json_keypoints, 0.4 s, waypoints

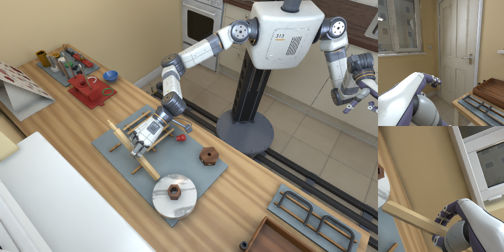R 599 -680 167, 15 -64 -75, 86 -29 41, 19, tips 15 29 124, 24 63 125, 7 63 125, -10 43 56, -22 42 51. L 554 149 258, 60 -44 -67, -79 -44 -42, 96, tips 15 12 123, 23 -106 124, 6 -106 125, -10 -40 66, -21 -39 60. Base. Camera 1031 -518 850, -62 4 -78, 7 100 0
{"right": {"points": [580.7, -603.1, 257.1, 581.8, -674.5, 158.7, 615.4, -685.5, 174.8], "thumb": [15.1, 29.1, 123.8], "index": [24.3, 62.6, 124.9], "middle": [6.8, 63.2, 124.8], "ring": [-10.1, 43.3, 55.6], "little": [-22.1, 42.1, 50.9]}, "left": {"points": [482.0, 201.8, 337.7, 508.5, 123.5, 233.2, 600.1, 175.1, 282.2], "thumb": [15.1, 12.3, 123.0], "index": [23.2, -105.5, 124.3], "middle": [5.9, -106.1, 125.3], "ring": [-9.7, -40.0, 66.4], "little": [-21.1, -39.0, 60.1]}, "base": [0.0, 0.0, 0.000]}

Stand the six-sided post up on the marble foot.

{"right": {"points": [633.0, -538.3, 277.5, 626.3, -632.7, 202.7, 649.0, -636.8, 209.8], "thumb": [17.6, 48.1, 117.8], "index": [22.6, 53.7, 122.1], "middle": [6.0, 54.3, 121.0], "ring": [-10.4, 42.8, 55.7], "little": [-21.4, 41.3, 50.8]}, "left": {"points": [481.7, 202.1, 337.7, 508.2, 123.7, 233.3, 599.9, 175.2, 282.3], "thumb": [15.0, 11.9, 123.1], "index": [22.6, -105.6, 124.3], "middle": [5.5, -106.2, 125.3], "ring": [-9.8, -40.3, 66.2], "little": [-20.5, -38.4, 60.3]}, "base": [0.1, 0.1, 0.000]}
